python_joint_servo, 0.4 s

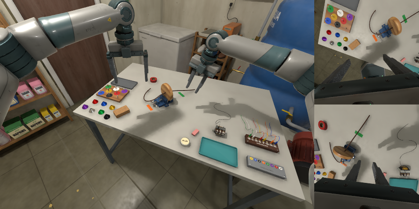R joints 92 46 -86 88 94 -83 86, 696 -277 179, 11 17 -98, -67 -72 -20, 45. L joints 102 15 -88 75 -80 98 -119, 680 43 272, 0 0 -100, 0 -100 0, 128. Torso joints 699. Camera 139 -12 609, 72 -9 -69, -12 -99 0
right.servo_j([1.602, 0.796, -1.507, 1.540, 1.636, -1.453, 1.493])
right.gripper.move(0.045)
left.servo_j([1.778, 0.260, -1.534, 1.305, -1.403, 1.709, -2.082])
left.gripper.move(0.128)
torso.move(0.699)

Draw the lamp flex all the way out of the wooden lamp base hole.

right.servo_j([1.554, 0.620, -1.520, 1.243, 1.593, -1.318, 1.660])
